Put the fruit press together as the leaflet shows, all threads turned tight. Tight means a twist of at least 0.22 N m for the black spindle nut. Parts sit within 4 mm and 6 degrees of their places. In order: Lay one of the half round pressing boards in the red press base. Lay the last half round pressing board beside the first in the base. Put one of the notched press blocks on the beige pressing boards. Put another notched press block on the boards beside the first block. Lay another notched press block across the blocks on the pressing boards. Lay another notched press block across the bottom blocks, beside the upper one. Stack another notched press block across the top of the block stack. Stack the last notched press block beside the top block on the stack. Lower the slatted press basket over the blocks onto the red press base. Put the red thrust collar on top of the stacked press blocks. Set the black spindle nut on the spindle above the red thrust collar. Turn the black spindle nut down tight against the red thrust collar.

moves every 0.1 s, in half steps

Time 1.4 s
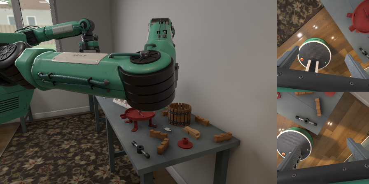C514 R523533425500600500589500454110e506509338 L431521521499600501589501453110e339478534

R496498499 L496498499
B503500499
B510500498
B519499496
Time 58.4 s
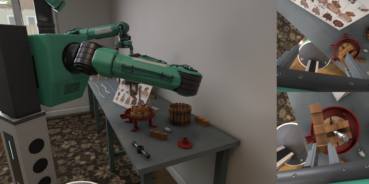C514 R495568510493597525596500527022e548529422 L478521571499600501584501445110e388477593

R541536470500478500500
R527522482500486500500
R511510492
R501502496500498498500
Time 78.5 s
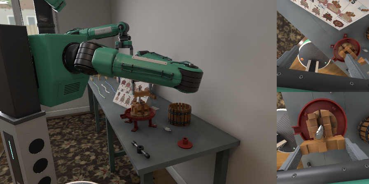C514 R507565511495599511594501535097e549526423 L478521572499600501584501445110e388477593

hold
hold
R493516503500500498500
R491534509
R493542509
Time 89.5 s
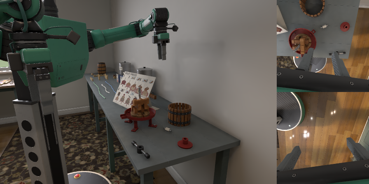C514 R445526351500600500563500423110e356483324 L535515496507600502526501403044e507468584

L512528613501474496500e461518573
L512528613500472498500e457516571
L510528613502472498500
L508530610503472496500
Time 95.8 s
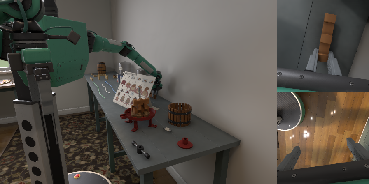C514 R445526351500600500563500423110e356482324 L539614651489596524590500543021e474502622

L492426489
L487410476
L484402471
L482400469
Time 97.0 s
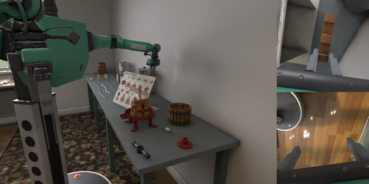C514 R444526351500600500563500423110e356482324 L529554621484597520576499565021e448488635

L482428418498468502500
L480432416500468502500
L479440410500466502500
L480446404498466502500
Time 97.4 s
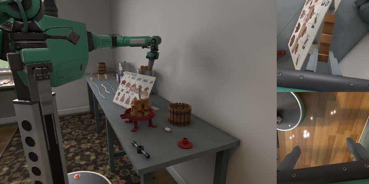C514 R444526351500600500563500423110e356482324 L525540602480597516558499581021e450487635

L481456398498466502500e545486484
Re506496501 L481466394498464502500e549482481
L482476392498466502500e554484476
L480486392498466502500e556488476
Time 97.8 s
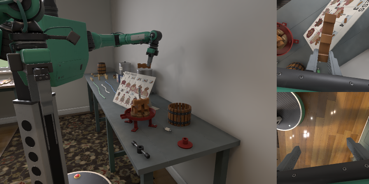C514 R444526351500600500563500423110e356482324 L521533580477597510536499593021e457485632

L480496390498466502500e559484472
L482506390498468502500
L482520392498468502500
L479536396498466502500
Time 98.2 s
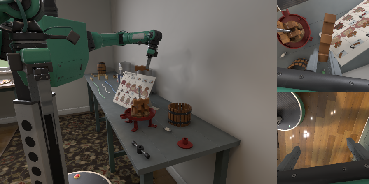C514 R444526351500600500563500423110e356482324 L517535556475597504512499599021e468482627

L477558408498464502500
L475576422498462500500
L473588433498462500500e540510474
L475590440498464502500e540510474
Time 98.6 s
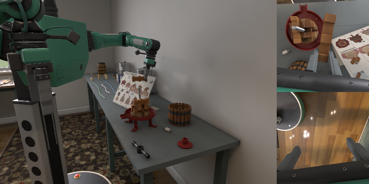C514 R444526351500600500563500423110e356482324 L513549541475597498488499599021e476484622

L478586446498468502500
L481576453498472500500
L485556465498478500500
L489536478498484500500
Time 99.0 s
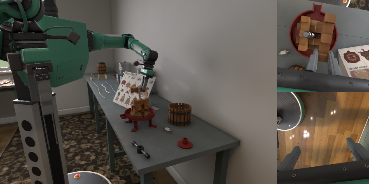C514 R444526351500600500563500423110e356482324 L508565530476597491467500594021e481488618

L493518491
L496506497500498500500
L498500502
hold
hold
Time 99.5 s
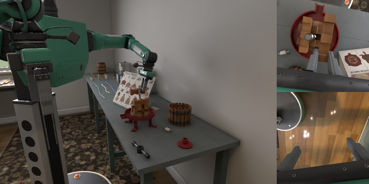C514 R444526351500600500563500423110e356482324 L508567529476597491465500594021e482489617

hold
hold
L499498504
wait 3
L501518494
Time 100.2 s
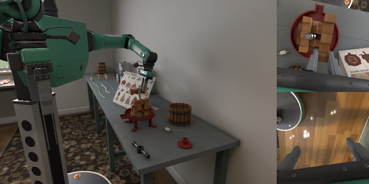C514 R444526351500600500563500423110e356482324 L508567529476597491465500594021e482488617

L504536486502502500500
L506544487
L503542492
L500534498
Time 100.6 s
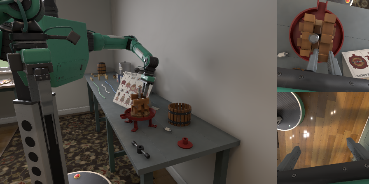C514 R445526351500600500563500423110e356482324 L509575527475597492466499594021e487491613

L500524502
L498518502
L498516502
L500510502
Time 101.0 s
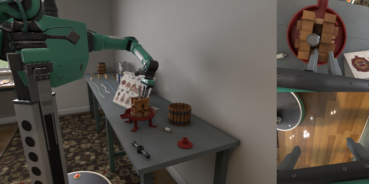C514 R444526351500600500563500423110e356482324 L509580526476597492465499594021e488493612

L499504504
hold
hold
L497502504500500500510
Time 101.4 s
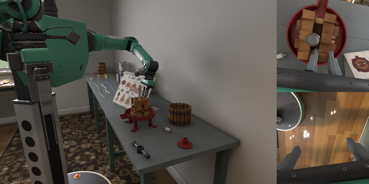C514 R444526351500600500563500423110e356482324 L509580526476597492465499594023e488493612

L497502504500500500508
hold
L500500502
hold
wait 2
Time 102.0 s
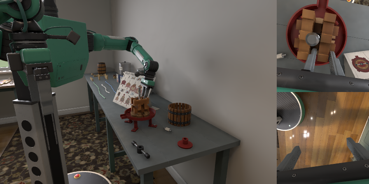C514 R444526351500600500563500423110e356482324 L509580526475597492465499594029e488493612

L499476504
L501452504e502478500
L504444503
L504452503
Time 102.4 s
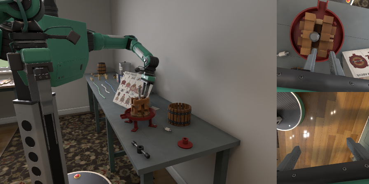C514 R444526351500600500563500423110e356482324 L510572527476597492465499594029e486490614

L516470498500500498500
L533486497501500494500
L558494490503500490500
L579498485504500488500
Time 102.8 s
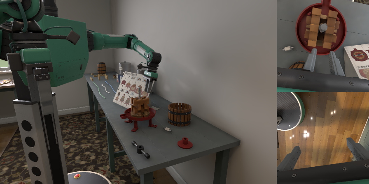C514 R444526351500600500563500423110e356482324 L517568525480598493465499594029e489489611

L596504480504500486500e555492443
L604512479504498484500
L608518480505498482500
L608524480505500482500
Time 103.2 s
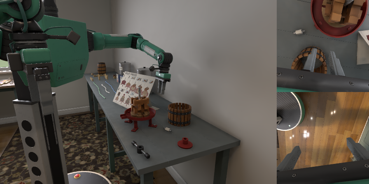C514 R444526351500600500563500423110e356482324 L539570520490599496465500594029e498488601

L606530479506500485500
L602536477504500484500
L595538470502500488500
L584536466e543522413
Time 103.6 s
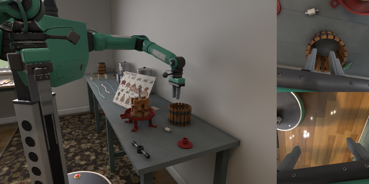C514 R444526351500600500563500423110e356482324 L562577514499600500465500594029e507492587

L567528467
L548522477
L524512489
hold
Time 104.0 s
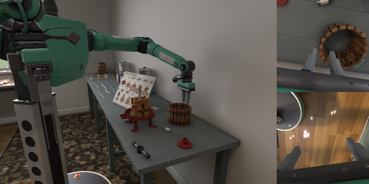C514 R445526351500600500563500423110e356481324 L573582509499600500465500594029e512495575

hold
hold
L500520500502500498507
L502542498
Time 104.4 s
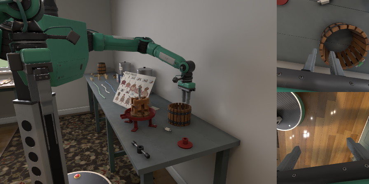C514 R444526351500600500563500423110e356481324 L573582509500600500465500594029e513496575

L502558498502500500500
L502560500
L500552502
L498538502
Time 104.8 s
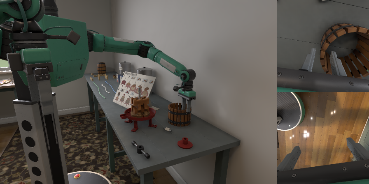C514 R445526351500600500563500423110e356482324 L574594508500600501465499594035e513503570

L498520502
hold
hold
hold
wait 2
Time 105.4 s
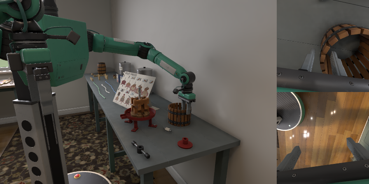C514 R444526351500600500563500423110e356481324 L574598508500600501465499594036e513504569

L497498504500500500464
hold
L498500502
hold
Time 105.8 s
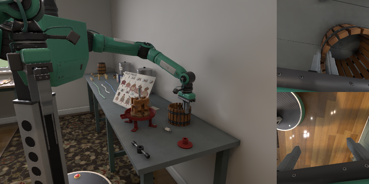C514 R444526351500600500563500423110e356481324 L573598508500600501465499594012e513504569

hold
hold
L498474502
L498448502
L493420503
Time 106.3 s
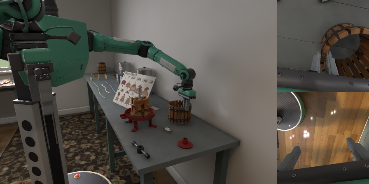C514 R445526351500600500563500423110e356482324 L573592508500600501465499594012e513501571

L482406501
L466400499
L450402497e495446523
L442402497e495448523
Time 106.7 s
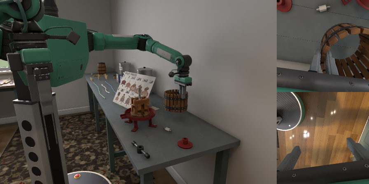C514 R444526351500600500563500423110e356482324 L567574507501600501465500594012e511491579

L440400497e491454521
L438400497e489456521
L436402497e489456517
L432406496e490458513
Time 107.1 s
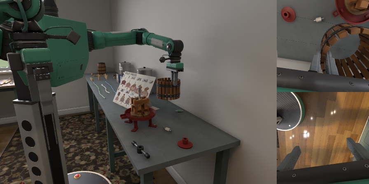C514 R445526351500600500563500423110e356482324 L552550506501600501464500593012e507481587

L426408495e488460514
L420412494500500502500e488462510
L418418494e488464510
L412424493e491466505
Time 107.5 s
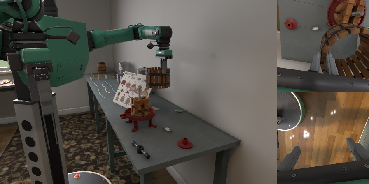C514 R444526351500600500563500423110e356482324 L536533504500600500464500593012e503473593

L408428493e491466505
L408436495e494470499
L410446493e496470497
L424460495
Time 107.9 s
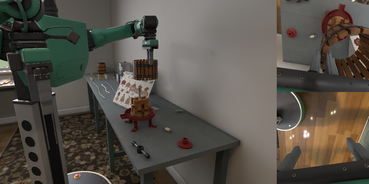C514 R444526351500600500563500423110e356482324 L517520502501600500464500593012e499466596

L440478497
L462508500
L479538503
L489568504
